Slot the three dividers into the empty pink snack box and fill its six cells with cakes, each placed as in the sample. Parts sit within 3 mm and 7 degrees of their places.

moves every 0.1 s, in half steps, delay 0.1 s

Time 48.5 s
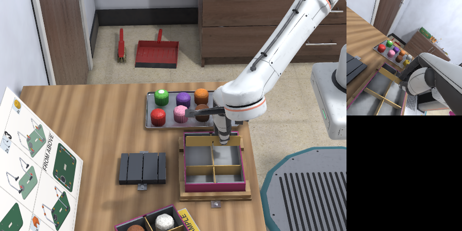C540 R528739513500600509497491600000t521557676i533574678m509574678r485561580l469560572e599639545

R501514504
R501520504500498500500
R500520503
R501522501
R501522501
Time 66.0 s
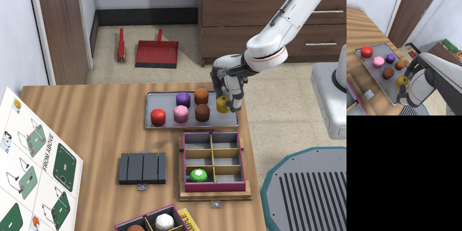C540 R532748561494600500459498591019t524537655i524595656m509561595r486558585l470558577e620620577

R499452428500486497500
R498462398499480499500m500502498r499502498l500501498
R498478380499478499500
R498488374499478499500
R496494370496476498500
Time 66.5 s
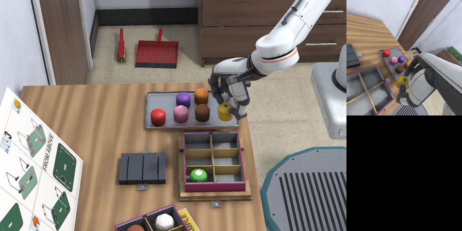C540 R532738536496600499446498584020t524537655i524595656m509563592r486559582l469559574e621620574

R498496371496476498500
R498500377496478498500
R497504382496476498500
R498508398496476498500
R499512425496476498500
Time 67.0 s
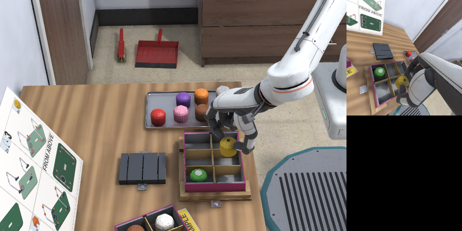C540 R531738502497600498429500570020t524537655i524594656m509563592r486560582l469559574e615626559

R498516450493478498500
R500518473494484500500
R500514489497490500500
R500506497497494500500
hold
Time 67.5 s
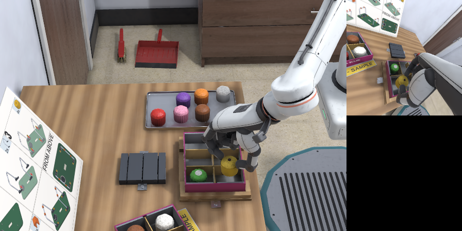C540 R531742491499600496419502559020t524537655i524594656m509563592r486560582l469559574e613628553

hold
hold
R501506501
R501514501
R501522501
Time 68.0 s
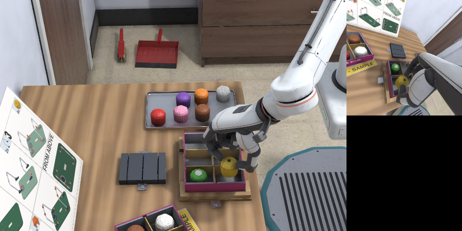C540 R531744491499600495419502558020t524537655i524594656m509563592r486560582l469559574e613628554

R501526501
R501528501
R501526501
R501518501
R501512501
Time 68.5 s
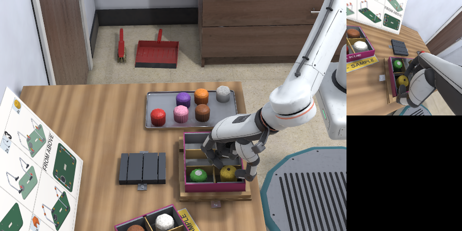C540 R531751491499600495419503558020t524537655i524594656m509563592r486560582l469559574e611630551

R501506501
hold
hold
R500498503t500503499i500497499r500501499
R500500503t500501500i500499500r500500499
Rt500499500i500501500r500499500
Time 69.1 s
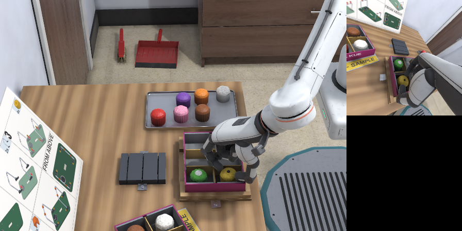C540 R531752491499600495419503558020t524537655i524595656m509563592r486560582l469559574e611631550

Rt500498500i500502500r500500501
Rt500497500i500503500
hold
R501496501t500502500i500499500m500498514r500498511l501496511
R501484501t500505499i500496499m500498512r500498510l501497509
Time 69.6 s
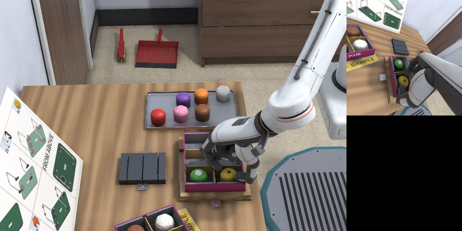C540 R531752491499600495419503558024t524535655i524597657m509563592r486560583l469559574e611631550

R499472501t500506499i500495499m500499504r500499503l501499504
R473466500500490503500m500500495r500500496l501501496
R446472501501478504500t500499501i500501501m500501503r500500503l500500502
R425484501503472506500t500498501i500502501r500499504l500500502
R419498501503474506500r500499504l500500502
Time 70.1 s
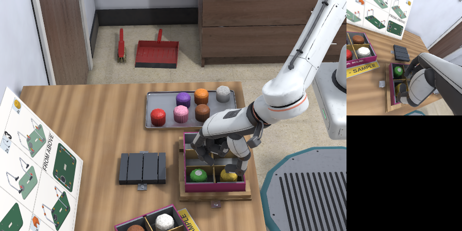C540 R523746491498600496413500549016t524540654i524594656m509561602r486557591l470556582e611629553

R442514502503478506500r500500502l500500502
R470522503501484504500
R490522501500492506500
R499516501
R503510503
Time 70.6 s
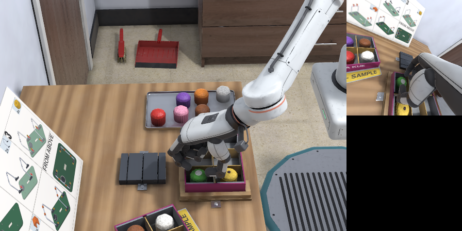C540 R512751491496600497407497536018t524538655i524595657m509562606r486557594l469556585e605632552

hold
hold
hold
R504498499
R507498499
R508498500
